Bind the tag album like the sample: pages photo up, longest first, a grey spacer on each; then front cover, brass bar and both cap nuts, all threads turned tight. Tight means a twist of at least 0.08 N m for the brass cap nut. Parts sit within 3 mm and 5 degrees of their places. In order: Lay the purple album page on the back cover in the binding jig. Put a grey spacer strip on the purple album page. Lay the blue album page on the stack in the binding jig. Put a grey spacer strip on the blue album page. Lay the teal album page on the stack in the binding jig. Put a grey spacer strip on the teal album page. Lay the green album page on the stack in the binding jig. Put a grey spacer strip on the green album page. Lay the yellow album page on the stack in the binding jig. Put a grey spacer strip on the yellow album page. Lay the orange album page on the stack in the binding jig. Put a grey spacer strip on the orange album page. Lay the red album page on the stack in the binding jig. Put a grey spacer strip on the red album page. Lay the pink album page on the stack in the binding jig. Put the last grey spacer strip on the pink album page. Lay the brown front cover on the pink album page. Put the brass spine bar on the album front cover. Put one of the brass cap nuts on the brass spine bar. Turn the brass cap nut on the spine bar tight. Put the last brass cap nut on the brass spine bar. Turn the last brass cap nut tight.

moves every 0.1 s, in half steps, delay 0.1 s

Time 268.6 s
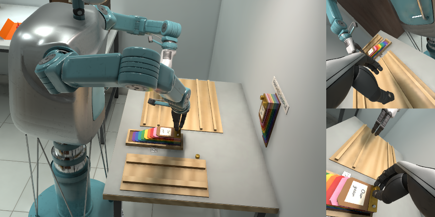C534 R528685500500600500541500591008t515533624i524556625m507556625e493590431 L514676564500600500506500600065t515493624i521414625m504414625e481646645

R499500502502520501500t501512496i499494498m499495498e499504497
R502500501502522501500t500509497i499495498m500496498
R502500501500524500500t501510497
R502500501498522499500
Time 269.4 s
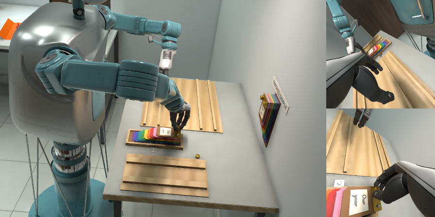C534 R528685500500600499570500571008t515533624i524556625m506556625e492599424 L514676564500600500506500600065t515493624i521414625m504414625e481646645

R503500499501606498500t501512497i499494498m499494498e537536547
R503500499501608498500t501514496i498493497m499493497
R500500500498608499500e547520586
R501502498498610499500t502515495
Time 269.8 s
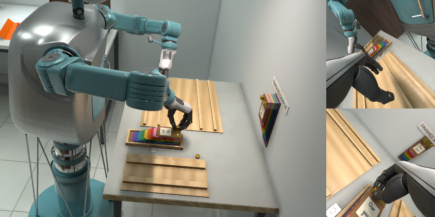C534 R528685500500600501600500505007t515533624i524555625m506555625e498607432 L514676564500600500505500600065t515493624i521414625m504414625e480646645

R501500498498610499500i499494498e534512592
R501500498500608500500
R500500500500608500500e519524571
R500500500499576502500t501509498i499497499m500496499
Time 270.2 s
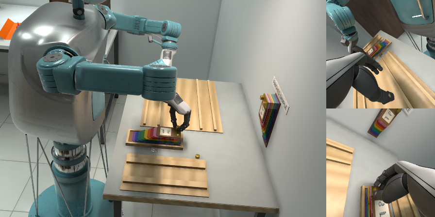C534 R528685500501600501573500431007t515533624i524555625m506555625e506611450 L514676564500600500506500600065t515493624i521414625m504414625e481646645

R500500500497494501500t500501500i500499500m500499500
R500500500500422500500t500499500i500501500m500501500e489474459
R501500498500394500500t500498500i500502500
R502502501499392502500t500498500m500502500e475468428
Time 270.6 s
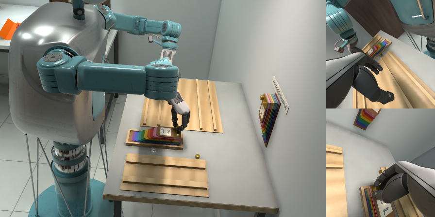C534 R528685500500600500569500428009t515532624i524556625m506556626e506611451 L514676564500600500506500600065t515493624i521414625m504414625e481646645

R502502501499394502500t500498500i500503500m500503500
R500500500500392500500t500496500i500506500m500507500e459480411
R498500499502392501500
R498500499502392501500t500499500i500504500e452476428
